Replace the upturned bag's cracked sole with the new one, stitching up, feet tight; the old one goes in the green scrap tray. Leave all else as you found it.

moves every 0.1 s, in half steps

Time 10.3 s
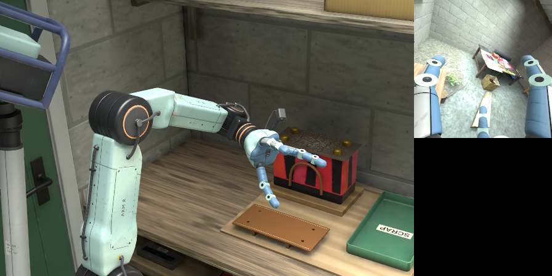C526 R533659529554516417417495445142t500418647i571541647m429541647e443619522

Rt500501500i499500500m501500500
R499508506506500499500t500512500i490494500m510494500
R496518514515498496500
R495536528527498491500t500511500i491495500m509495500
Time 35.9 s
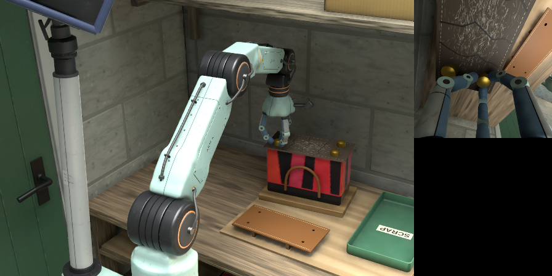C526 R539696644500600500436500423023t500481646i518510646m483510646e498615570

R500488500500550500500t500497500i502502500m497502500
R500492500500580500500t500495500i504502500m495502500
R500500500500604500500t500493500i505503500m494503500
R500502500498614500500
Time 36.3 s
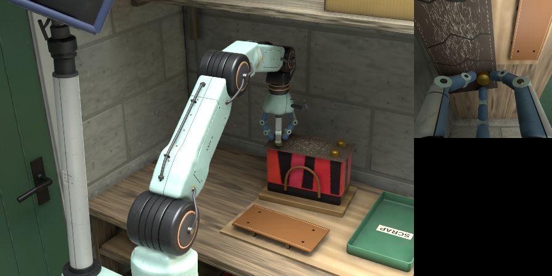C526 R539694644500600500405500469032t500476646i521512646m479512646e498615570

R500500500498616500500
R500500500498616500500
R500500500500618500500
R500500500500618500500
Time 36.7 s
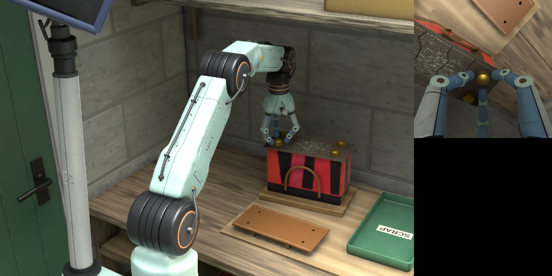C526 R539694644500600500410500543037t500473646i523513646m477513646e498615570

R500500500500618500500
R500500500498616500500
R500500500498618500500
R500500500500616500500
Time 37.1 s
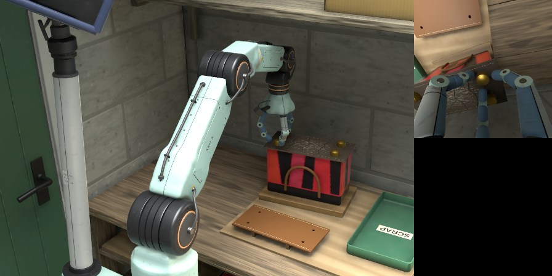C526 R539694644500600500475500597038t500473646i523513646m477513646e498615570

R500500500500618500500
R500500500500616500500
R500500500500616500500
R500500500500618500500
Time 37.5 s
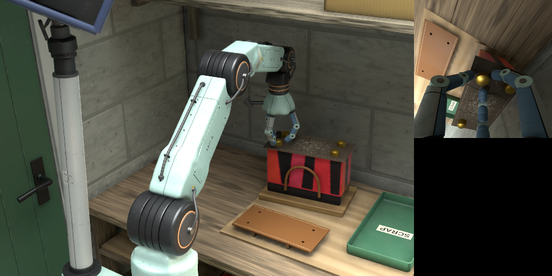C526 R539694644500600500567500574038t500473646i523513646m477513646e498615570

R500500500500618500500
R500500500500616500500
R500500500500616500500
R500500500500616500500
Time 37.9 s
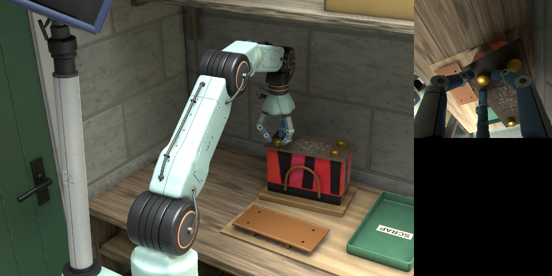C526 R539694644500600500600500496038t500473646i523513646m477513646e498615570

R500500500500618500500
R500498500500616500500
R500498500498616500500
R500500500498618500500
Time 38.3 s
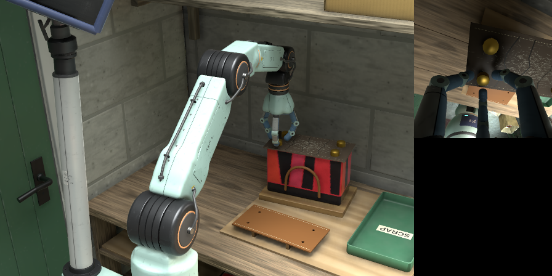C526 R539694644500600500561500421038t500473646i523513646m477513646e498615570

R500502500500618500500
R500508500500616500500
R500512500500610500500
R500510500500570500500
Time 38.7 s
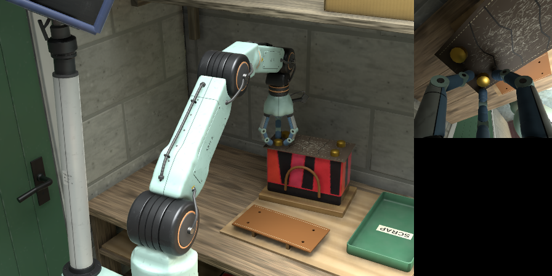C526 R539695644500600500489500401038t500473646i523513646m477513646e498615570

hold
hold
hold
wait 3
R500502500
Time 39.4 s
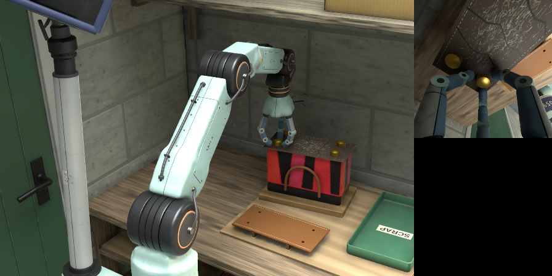C526 R539696644500600500469500405038t500473646i523513646m477513646e498615570

hold
hold
hold
Rt500511500i490495500m510494500
hold
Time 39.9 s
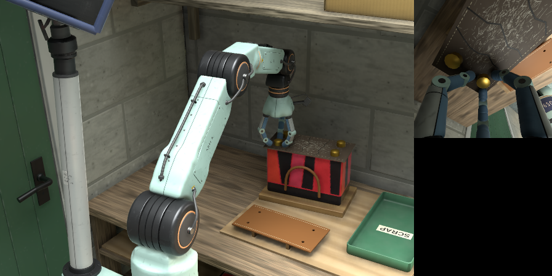C526 R539696644500600500469500405035t500475646i522513647m478513646e498615570

R500500500500498500500t500505500i495498500m504498500
R500500500500494500500t500502499i495497498m505497498
R500500500500482500500t500506496i490494494m510494494
R500500500500464500500t500511495i485491492m515492492
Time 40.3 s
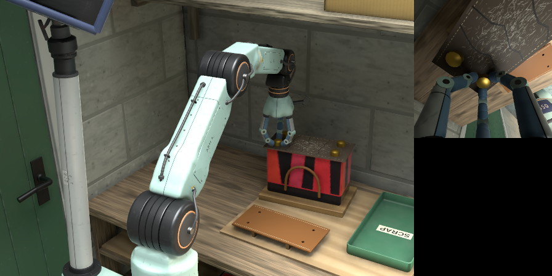C526 R539696644500600500476500403023t500481646i517510647m483509646e498615570

R500498500500430500500
R500498500500400500500t500509496i487491493
R500498500502386500500
R500498500502382500500
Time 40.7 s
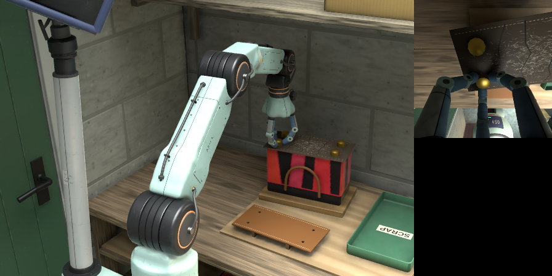C526 R539696644500600500551500414021t500482645i516510646m483509646e498615570

R500498500500382500500
R500498502500382500500
R500498500502382500500
R500498500502380500500
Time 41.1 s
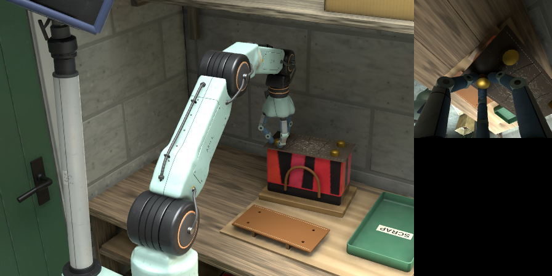C526 R539696644500600500599500485021t500482645i515510646m483508646e498615570

R500498500500382500500
R500498500500382500500
R500498500502380500500
R500498500502382500500
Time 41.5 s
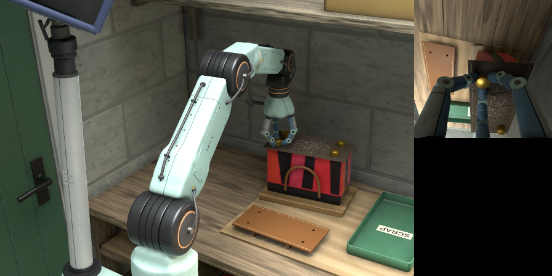C526 R539696644500600500581500558021t500481646i515509646m483508646e498615570

R500498502500382500500i489491494m515495493
R500498502500382500500
R500498500500382500500
R500498500500380500500
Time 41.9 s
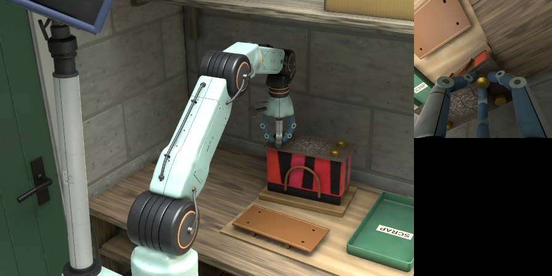C526 R539696644500600500496500600021t500481646i516509646m484509646e498615570

R500498502500380500500
R500498500502380500500
R500498500502382500500i487492493m513494494
R500498500500382500500
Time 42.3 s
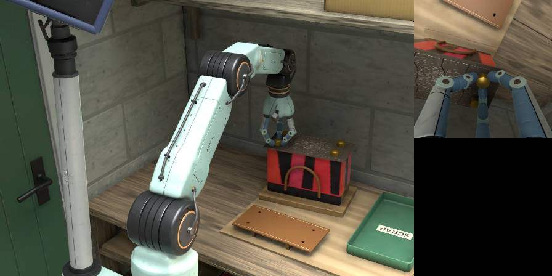C526 R539696644500600500420500560021t500481646i517508646m484509646e498615570

R500498500500384500500
R500500500500382500500
R500500500500382500500
R500500500502382500500
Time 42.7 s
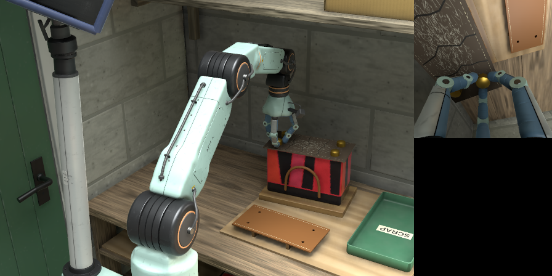C526 R539696644500600499401500486021t500481646i517508646m484509646e498615570

R500498500502384500500
R500496500500392500500m512493494
R500496500500430500500
R500496500
